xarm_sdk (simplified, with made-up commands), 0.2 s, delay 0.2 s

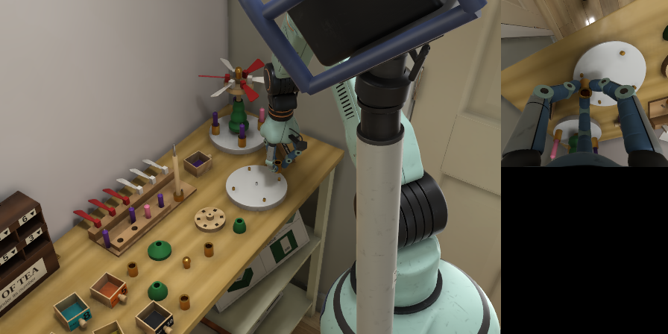R 357 -253 857, -1 1 -100, 81 58 0, 15, tips 0 -15 146, 14 8 146, -13 8 146. Base. Camera -197 725 1815, 41 -63 -65, -83 -55 1
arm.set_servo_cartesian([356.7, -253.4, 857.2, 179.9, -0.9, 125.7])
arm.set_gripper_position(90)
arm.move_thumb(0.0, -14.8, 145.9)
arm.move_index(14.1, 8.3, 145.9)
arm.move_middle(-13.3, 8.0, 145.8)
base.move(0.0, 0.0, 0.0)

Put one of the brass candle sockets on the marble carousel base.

arm.set_servo_cartesian([356.8, -254.8, 857.3, 180.1, -0.4, 125.6])
arm.set_gripper_position(2)
arm.move_thumb(0.0, -1.5, 139.4)
arm.move_index(-3.6, -2.6, 135.0)
arm.move_middle(3.6, -1.9, 135.8)
base.move(-0.1, 0.0, 0.0)
